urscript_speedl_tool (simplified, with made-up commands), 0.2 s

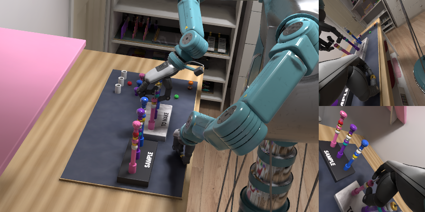R 64 810 1469, -4 100 -1, -98 -4 -22, 16, tips 17 25 107, 17 69 108, 6 43 74. L 163 929 1337, -2 100 4, 35 4 -94, 3, tips 18 -33 106, 18 -57 108, 7 -44 64. Base. Camera 939, 5 49 87, 99 -10 0

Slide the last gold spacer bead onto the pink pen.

right: speedl(in_tool([0.000, 0.004, -0.103, 0.00, 0.00, 0.02]), a=5)
right: rq_move(213)
right: set_thumb([0.000, 0.000, 0.000])
right: set_index([0.000, 0.000, 0.000])
right: set_middle([0.000, 0.000, 0.000])
left: speedl(in_tool([0.000, 0.000, 0.000, 0.00, 0.00, 0.00]), a=5)
left: rq_move(255)
left: set_thumb([0.000, 0.000, 0.000])
left: set_index([0.000, 0.000, 0.000])
left: set_middle([0.000, 0.000, 0.000])
set_base([0.000, 0.000, 0.00])
